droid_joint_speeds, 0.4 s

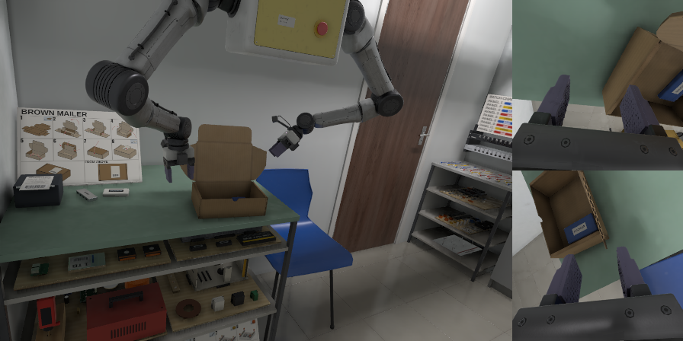R joints -3 54 -59 119 55 -34 -26, 194 -141 1021, 2 69 -72, 93 -28 -24, 46. L joints -32 37 -27 117 18 -68 44, 139 252 946, 0 -9 -100, 12 -99 9, 64. Torso joints 668. Base. Camera -872 464 1332, 85 -42 -31, -40 -91 13

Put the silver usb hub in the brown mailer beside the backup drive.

[0.00, 0.00, 0.00, 0.00, 0.00, 0.00, 0.00, 0.50, 0.00, 0.35, 0.35, -0.28, 0.55, 0.25, -0.09, 0.35, 0.000, 0.000, 0.000, 0.000]
